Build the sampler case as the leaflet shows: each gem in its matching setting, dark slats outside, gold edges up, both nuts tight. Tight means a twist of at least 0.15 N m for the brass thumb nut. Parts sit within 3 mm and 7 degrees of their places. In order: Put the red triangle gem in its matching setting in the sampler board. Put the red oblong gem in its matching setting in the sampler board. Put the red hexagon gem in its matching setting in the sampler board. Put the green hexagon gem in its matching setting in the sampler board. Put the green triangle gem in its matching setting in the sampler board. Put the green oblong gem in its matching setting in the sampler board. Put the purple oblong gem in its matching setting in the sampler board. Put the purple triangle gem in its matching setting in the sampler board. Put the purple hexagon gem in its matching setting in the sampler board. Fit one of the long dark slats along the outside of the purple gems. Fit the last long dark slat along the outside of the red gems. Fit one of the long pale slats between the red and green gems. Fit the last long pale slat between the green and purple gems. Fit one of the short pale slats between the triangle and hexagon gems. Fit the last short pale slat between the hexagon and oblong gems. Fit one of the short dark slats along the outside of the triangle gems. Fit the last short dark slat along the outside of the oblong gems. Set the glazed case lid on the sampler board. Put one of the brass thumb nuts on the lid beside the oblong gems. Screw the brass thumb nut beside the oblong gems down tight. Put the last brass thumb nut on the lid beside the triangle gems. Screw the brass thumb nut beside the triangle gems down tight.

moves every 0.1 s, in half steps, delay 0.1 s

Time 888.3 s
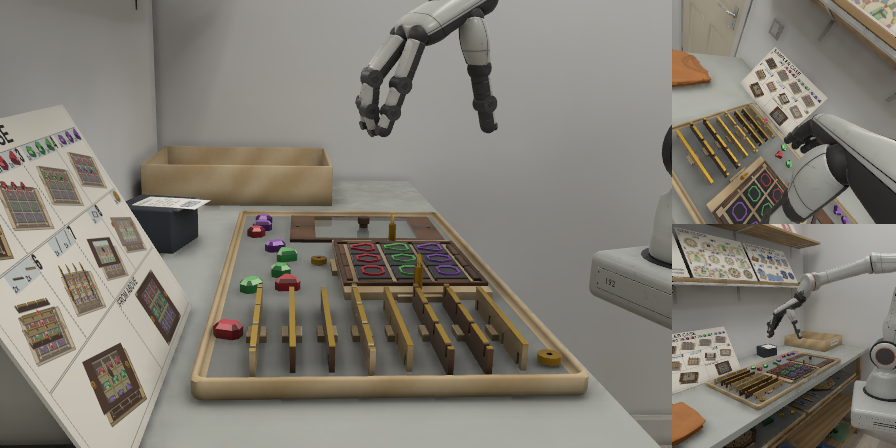C514 R533523487500600500408501461136t521485675i530648677m506649678r482650673l460647646e661447527

hold
B499503495
B498512481
B496523464
B494531451
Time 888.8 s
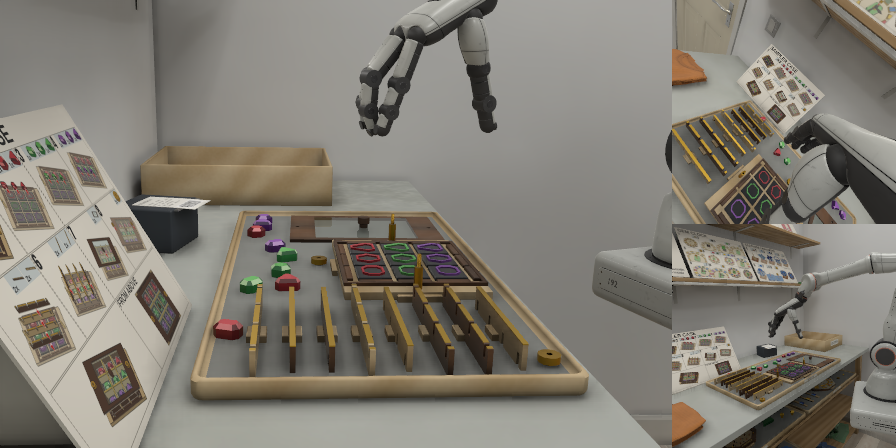C514 R533523489501600500407501464136t521485675i530648677m506649678r482650673l460647646e662447525

B493537442
B494539438
B494537440
R499500501 B494533446
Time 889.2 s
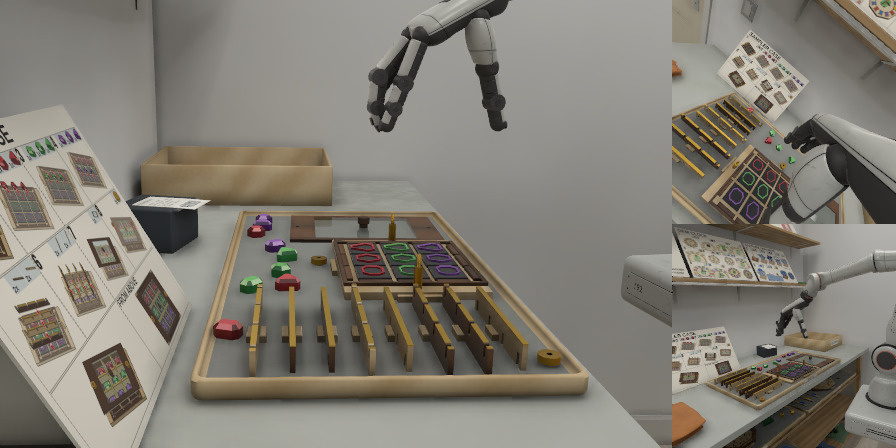C514 R537522498500600500402500481136t521485675i530648677m506649678r482650673l460647646e670447512

B495525460
B497515476
hold
hold
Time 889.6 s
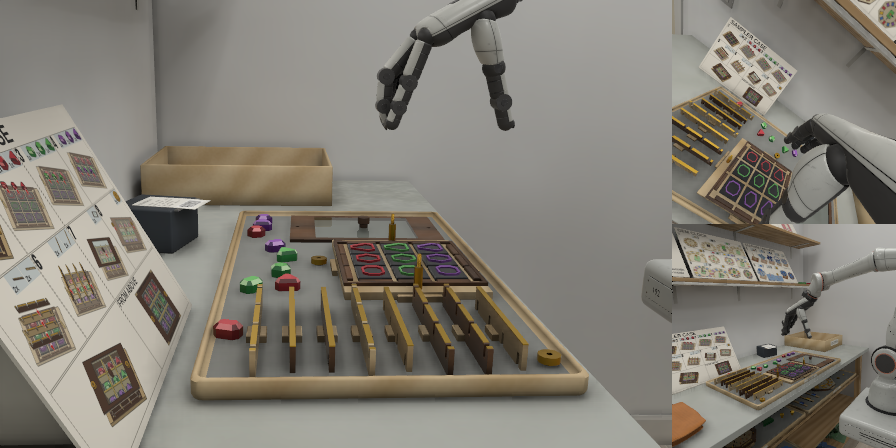C514 R539522502500600500400500492136t521484675i530648677m506649678r482650673l460647646e674447501

hold
hold
hold
R501508501e500508500
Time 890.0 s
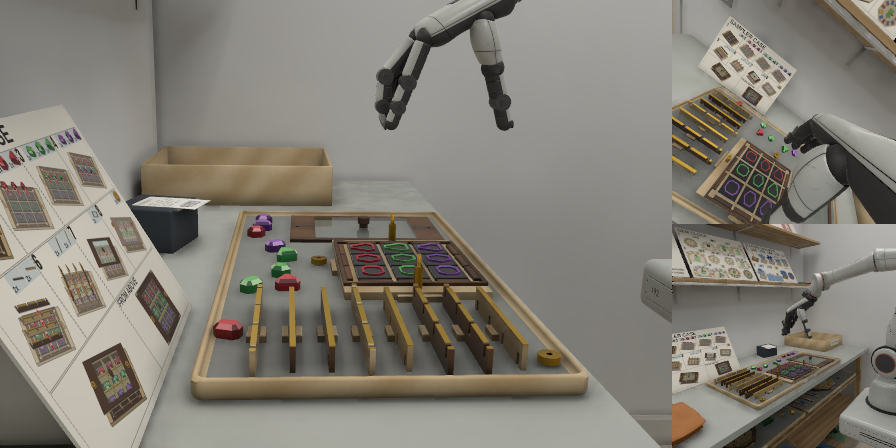C514 R539523503501600500400501492136t521484675i530648677m506649678r482650673l460647646e674447501

R501524501e500524500
R500540500e500538500
R500548500e500542500
R501550501e500542500
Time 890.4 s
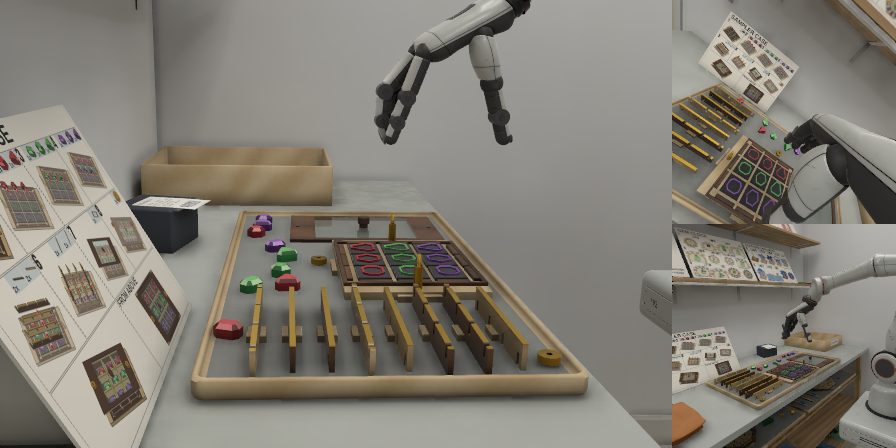C514 R539529503500600500400500491136t521484675i530648677m506649678r482650673l460647646e674451501

R501544501e500540500
R501530501e501540499
R500514500e503530500
hold
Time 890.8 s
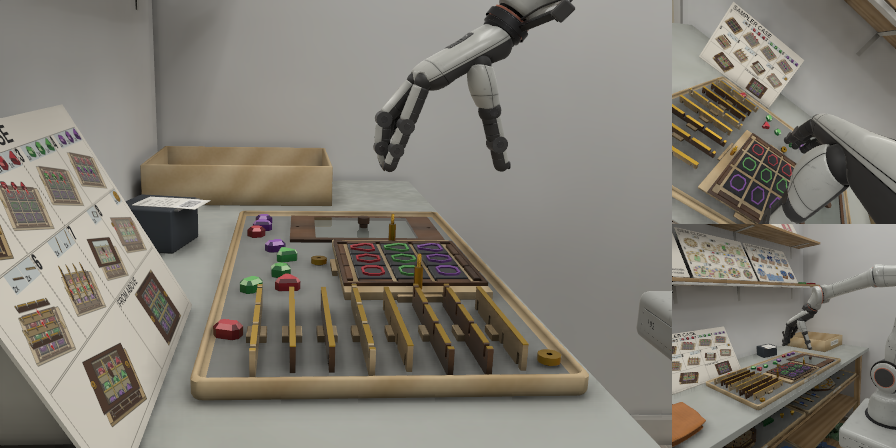C514 R539538503501600500400501491136t521484675i530648677m506649678r482650673l460647646e673460501

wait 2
R501500501
hold
Ri499500500m500493500r500499500
Ri496500500m500459494r500474501l501492504
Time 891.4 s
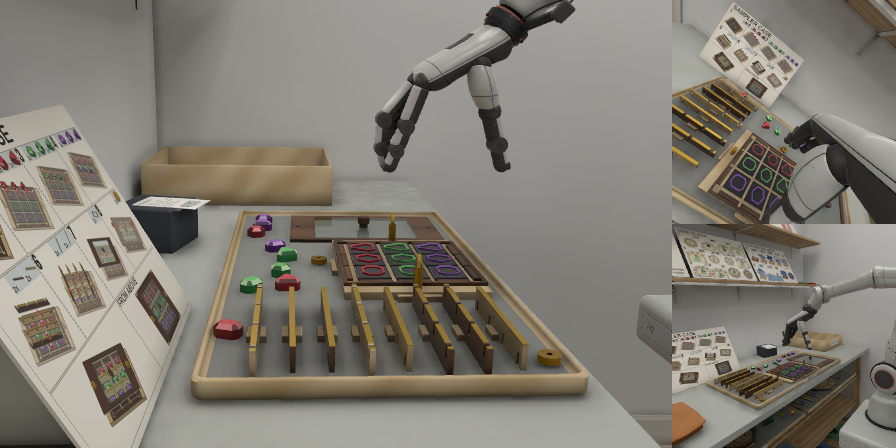C514 R539538503501600500400501491136t521484675i530648677m506649678r482650673l460647646e674462501

Ri494500500m501425465r501432485l504456509
Ri493500499m503429440r503414443l509417484
Rm504461439r503443428l509421443
Rm502489465r502480443l506460433
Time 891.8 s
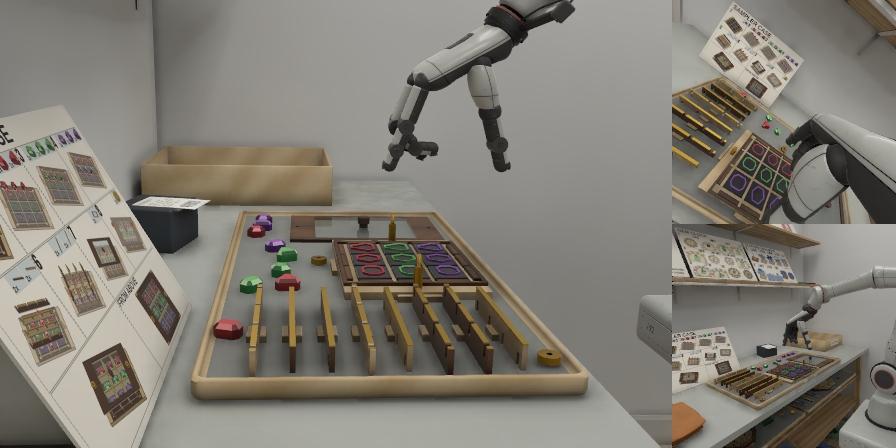C514 R539538503501600500400501492104t521484675i524647677m507573642r483577652l464595653e674462501

Rl500494458
Rm500499497l500503487
R500500500t500502500i500499500r500500498l501501497
R494500497500502500500t500507501i500494500m500500499
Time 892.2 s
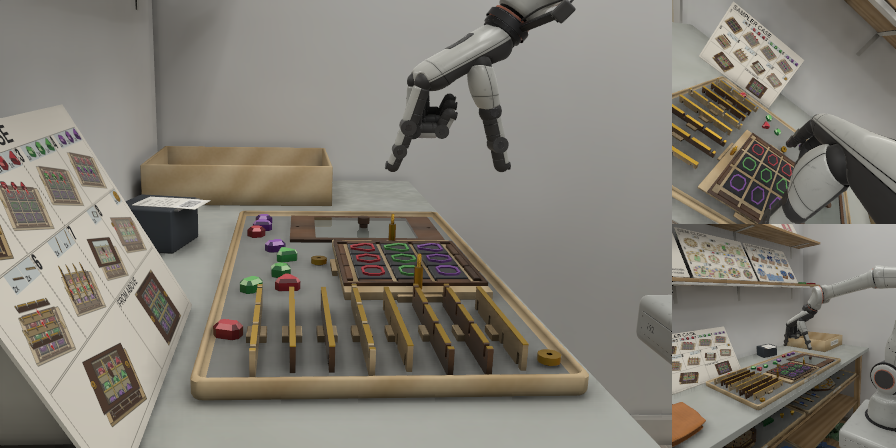C514 R539537503500600500400500492097t521484675i521643678m509562607r485557595l469555586e674462501

R487500496500504500500t500512501i500491500
R475500492500506500500t500515501i500492499
R463498486499508501500t500513500i500491499
R455500480499512501500t500512500i500489500
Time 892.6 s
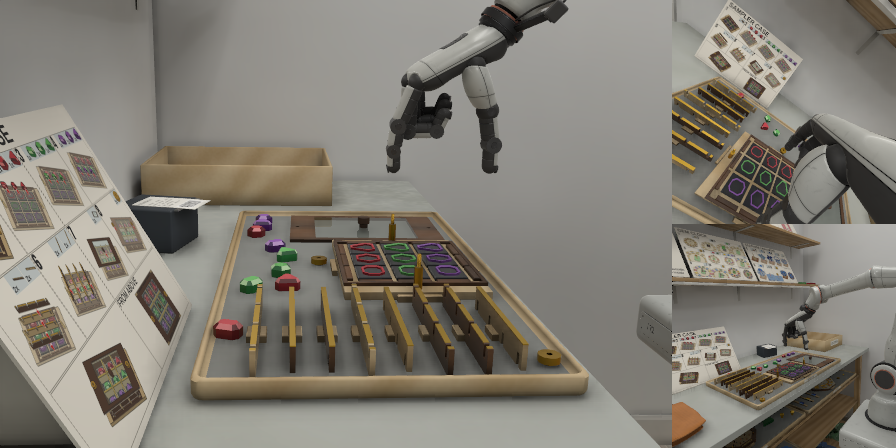C514 R536538502501600500400501494079t522497677i522633678m509562606r486557594l470555585e671461501

R450500482501514501500t500512500i500488500
R446498480501512501500t500512500i500488500
R448498479500512503500t500511500i500489500
R449498480500514503500t500510500i500488500
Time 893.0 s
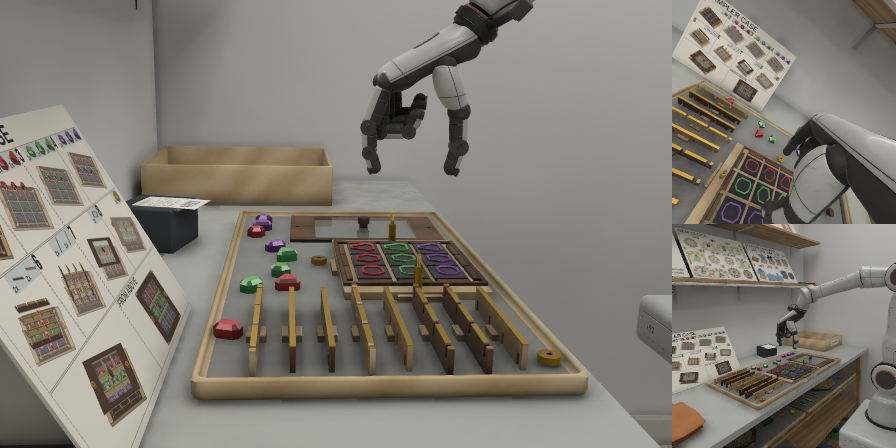C514 R525538498501600500400501504056t522513677i522618678m509562606r486557594l470555585e661460502

R449498480500512503500t500510500i500488500
R449500480500512503500t500510500i500488500
R452500480500514503500t500509500i500495500
R452502480500514503500t500510500i500495500
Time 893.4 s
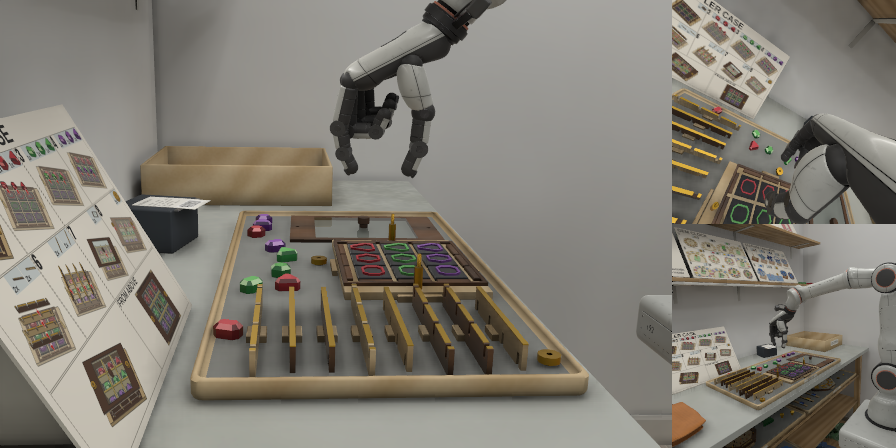C514 R513538493500600500401500514035t522526677i522603678m509562606r486557594l470555585e649461502

R449506480500512503500t500504499i500492498m500500499r500500499l500500499
R449526480500512503500t500499500i500498500m500499500
R449548480500512503500t499502500i499499500m500500501
R449572480500512503500t501511498i501492498m500500498r500501498l501501498
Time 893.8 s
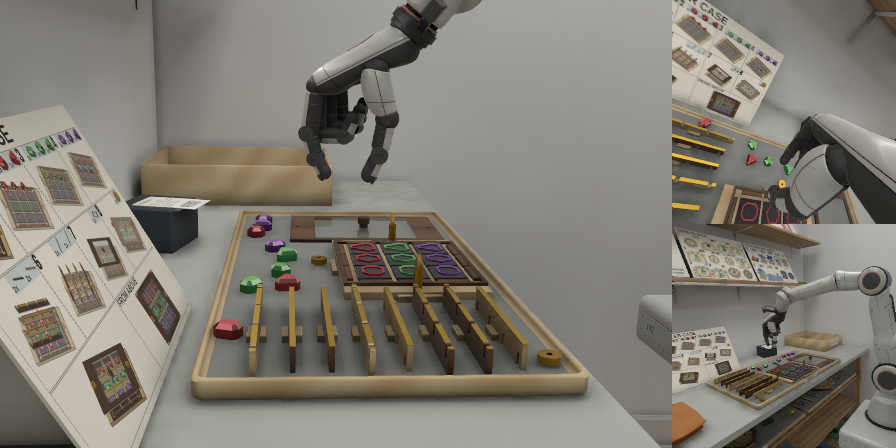C514 R502540488500600500403500524025t522533676i522596677m509562605r486557593l470555584e637463500

R449588480500512503500t500501500i500499500m500501500r500500501l501500500
R455592483500512503500t500501500i500499500r500500501
R459582485500512503500t500507499i500493499m500500498r500500498l500500498
R469560489500508503500t500501500i499500500m500500501r500501500l500500501
